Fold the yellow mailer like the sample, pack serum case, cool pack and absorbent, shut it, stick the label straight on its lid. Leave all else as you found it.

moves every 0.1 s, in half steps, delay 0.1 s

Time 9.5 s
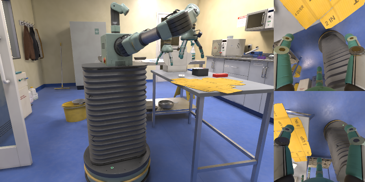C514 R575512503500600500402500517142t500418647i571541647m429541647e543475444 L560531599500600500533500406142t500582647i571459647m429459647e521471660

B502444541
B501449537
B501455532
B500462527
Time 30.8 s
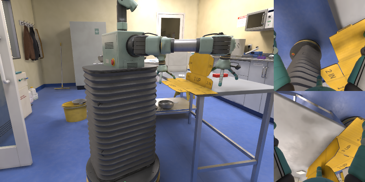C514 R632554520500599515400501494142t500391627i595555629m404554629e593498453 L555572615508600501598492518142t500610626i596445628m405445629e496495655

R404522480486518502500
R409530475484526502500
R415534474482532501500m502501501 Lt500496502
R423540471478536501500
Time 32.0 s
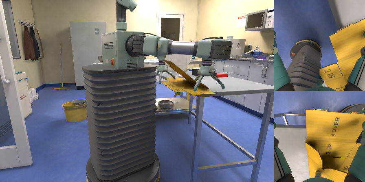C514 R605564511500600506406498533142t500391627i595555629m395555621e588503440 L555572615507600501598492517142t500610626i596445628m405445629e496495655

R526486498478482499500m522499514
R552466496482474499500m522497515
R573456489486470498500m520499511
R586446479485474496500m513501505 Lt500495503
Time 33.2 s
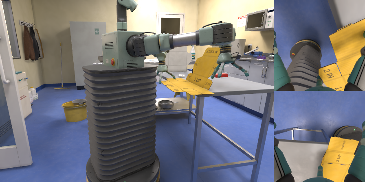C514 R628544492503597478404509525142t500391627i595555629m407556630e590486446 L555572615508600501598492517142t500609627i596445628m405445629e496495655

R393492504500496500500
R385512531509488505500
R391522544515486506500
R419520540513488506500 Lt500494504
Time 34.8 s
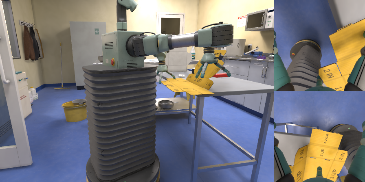C514 R605545496502598482402506520142t500391627i595555629m404555629e587488439 L555572615508600501598492517142t500609627i596445628m405445629e496495655

hold
R488520528502508498500
R476544556504518497500
R465564580504526497500
R462572588504528499500
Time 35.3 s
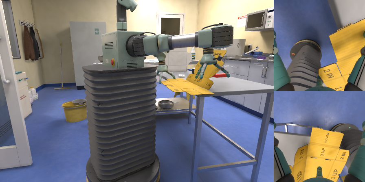C514 R604548499503598483403507523142t500391627i595555629m404555629e588490441 L555572615508600501598492517142t500609627i596445628m405445629e496495655

R467574578504524499500
R475572560504520499500
R483570537 Lt500492505
R491564520
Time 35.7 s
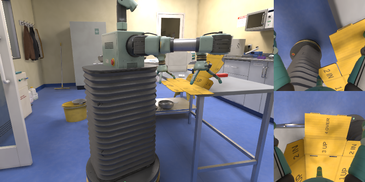C514 R599559511501599484407507536142t500391627i595555629m404555629e592498451 L555572615508600501598492517142t500609627i596445628m405445629e496495655

R495554507496502499500
R500540500490500499500
R499530496488500498500
hold
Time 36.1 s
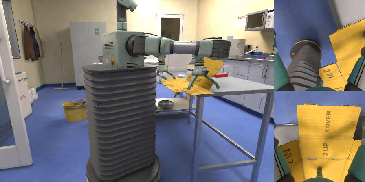C514 R598566513501599486408507539142t500391627i595555629m403557626e592503452 L555572615508600501598492517142t500609627i596445628m405445629e496495655

R498524500484500500500m503496504 L486528500t500492506
Rm504495505
Rm505495506
Rm505495505 Lt500492506
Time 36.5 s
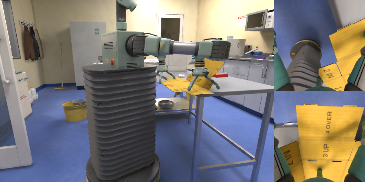C514 R598567513501599488408506539142t500391627i595555629m402558626e592504451 L555572615507600501598492517142t500609627i596445628m405445629e496495655

R498520500m505494505
R506520501480498499500 L484528498
R514522502480494499500m505494505 L482528499
R525522504478492499500 L480528499t500491506
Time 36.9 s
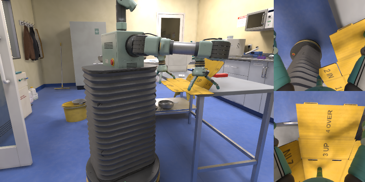C514 R598567513501599489408505538142t500391627i595555629m404557628e592504451 L555572615508600501598492517142t500610626i596445628m405445629e496495655

R533522505478490499500m503493504 L478528499
R535522505478490499500 L475528498
R533520503479492497500m502492504 L473528498
R525504502m500490504 Lt500490507
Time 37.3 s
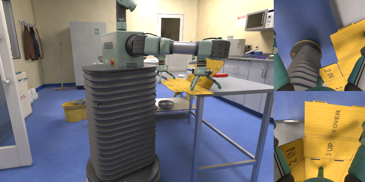C514 R602567515501599489405505531142t500391627i595555629m408561628e592503452 L554572615508600501598492517142t500610626i596445628m405445629e496495655

R516484500m499488504
R510464499m499487504 Lt500489507
R504452497m499488504
R500456498m498490502
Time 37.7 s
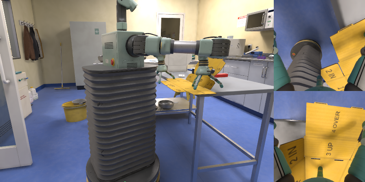C514 R605565515502599486404506528142t500391627i595555629m407555630e593501455 L554573615508600501598492517142t500610626i596445628m405445629e495495655

Rm498499499 Lt500489507
Rm498505497 Lt500488507
Rm499508497
hold
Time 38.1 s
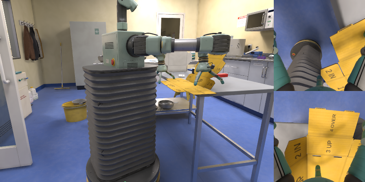C514 R606560514503598481405509529142t500391627i595555629m405549631e594497457 L554573615508600501598492517142t500610626i596445628m405445629e495495655

hold
hold
hold
Lt500488507
R496496501
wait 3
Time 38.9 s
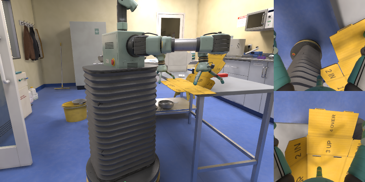C514 R605560514503598480405509530142t500391627i595555629m404555629e594496457 L554572615508600501598492517142t500610627i596445628m405445629e495495655

R498498502 Lt500487508
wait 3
R501498506500498500500 L478528499 B499500499
R503498510 L476528502496498525500 B498501496
R506498515500496500500 L476528503496496525500 B497502493
R509498519500496500500 L475528506496494525500 B496504491
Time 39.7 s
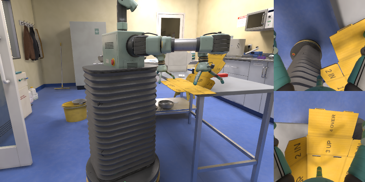C514 R605560514503598480405509529142t500391627i595555629m404555629e594496457 L554572615508600501598492517142t500610627i596445628m405445629e495495655

R514498524498494500500 L475528510 B495504489
R518498528498494500500 L473528512497494523500 B495505486
R521496531500492500500 L474528514497494523500t500486508 B494506484
R524498537500492500500 L474528514497492523500 B493507483
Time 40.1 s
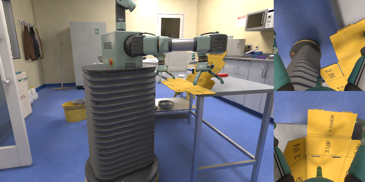C514 R605560514503598480405509530142t500391627i595555629m404555629e590496457 L554572615508600501598492517142t500610627i596445628m405445629e495495656

R526498541500490500500 L474528516495492523500 B492507481
R527498545500490498500 L472528518496492525500 B492507480
R531498546500488498500 L473528520496492525500 B491508478
R532498550500488500500 L473528522498492525500 B491509477
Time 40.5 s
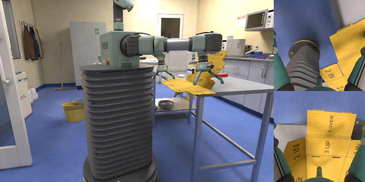C514 R605560513502598479405509530142t500391627i595555629m404555629e584495458 L554572615508600501598492518142t500609627i596445628m405445629e496495657

R534498552500488500500 L471528522498490525500 B490509475
R536498555500488500500 L471528524498490525500t500487508 B490509475
R538498555500488498500 L473528524498490525500 B489509475
R538498555502486498500 L473528524498490525500 B490510474
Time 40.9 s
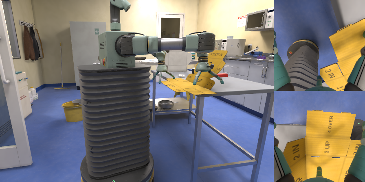C514 R604560513502598479405509531142t500391627i595555629m404555629e577495460 L554572615508600501598492518142t500609627i596445628m405445629e497495658

R537498557500486500500 L472528526495490523500t500487509 B490510474
R537498557500486500500 L472528526495490523500 B490510474
R539500557500486500500 L473528524495492523500 B489510475
R536498553500486498500 L473528524498492525500 B489509475
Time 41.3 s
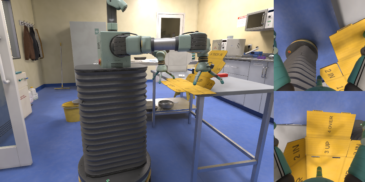C514 R604560513502598479405509531142t500391627i595555629m404555629e569495464 L554572615508600500598492518142t500609627i596445628m405445629e498496659

R536498551502488498500 L473528524498492525500t500486509 B490509475
R534498550500488500500 L473528522498492525500 B491509476
R535500547500488500500 L475528520498492525500 B491509478
R533500548500488500500 L477528520498494525500 B492508480
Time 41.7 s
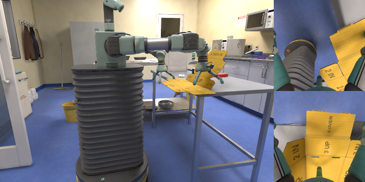C514 R604560513503598480405509531142t500391627i595555629m404555629e561494468 L554572615508600500598492518142t500610627i596445628m405445629e499496660

R529498544500490498500 L477528520498494525500t500485509 B492507481
R526498539502490498500 L476528518498494525500 B493506482
R523500535500492500500 L476528516498494525500 B493506484
R520498529500492500500 L475528512498496525500 B495505486
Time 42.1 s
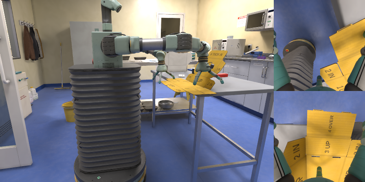C514 R604560513503598479405509530142t500391627i595555629m404555629e555495474 L554572615508600500598492518142t500609627i596445628m405445629e500496661

R518500528500494500500 L477528511498498525500 B495504488
R515498522500494500500 L477528509498498525500 B496503491
R512500514 L479528505 B497503493
R508498511 L478528503500500524500 B498502495
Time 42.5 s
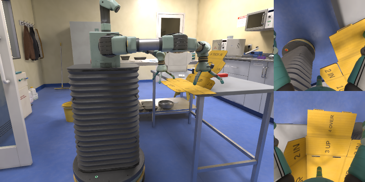C514 R605560513503598480405509530142t500391627i595555629m404555629e551495478 L554572615508600500598492518142t500609627i596445628m405445629e500496662

hold
Lt500486509
hold
hold
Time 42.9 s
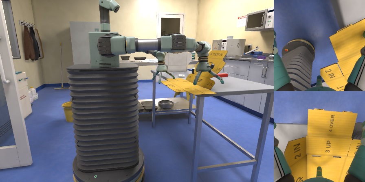C514 R605560514503598480405509530142t500391627i595555629m404555629e550495481 L554572615508600500598492518142t500609627i596445628m405445629e501496662

hold
R467494495504492499500 L500502502500502500500t500485510
R435492487506484499500 L501506506500504502500
R404488480510474499500 L499504508502506502500
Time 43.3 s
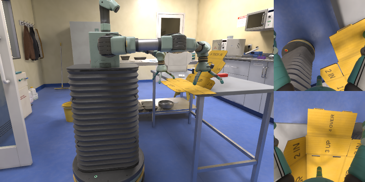C514 R604560514503598480405509529142t500391627i595555629m404555629e550495480 L554573615510600501598490517142t500608627i596445628m405445629e500496662

R379482475514468500500 L493494505502506502500t500488508
R362480472516464500500 L486478502502504500500t500491506
R352480471516462500500 L482454499
R348480472516462500500 L497434494500498502500t500497502
